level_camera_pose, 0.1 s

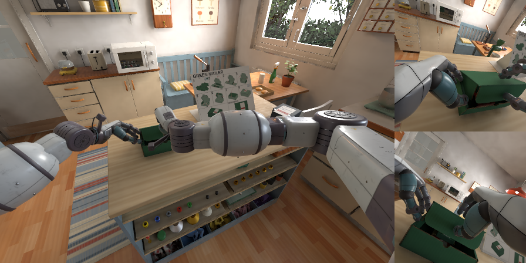R -156 408 573, -25 78 57, -32 -62 72, 38, tips 21 28 153, 30 86 155, 5 86 155. L -282 467 560, 69 69 24, 39 -7 -92, 47, tips 24 -25 153, 31 -93 154, 6 -93 154. Base. Head -19 38. Camera 551, 0 61 79, 100 0 0
R461602393475578557468438572038t500500500i500500500m500500500 L429617390569569524539493408047t500500500i500500500m500500500 B500500500 E500500

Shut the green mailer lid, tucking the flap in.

R461604394475578557468438572037t501501500 L430620390568569524540492409049t497502500i498500500m500501500
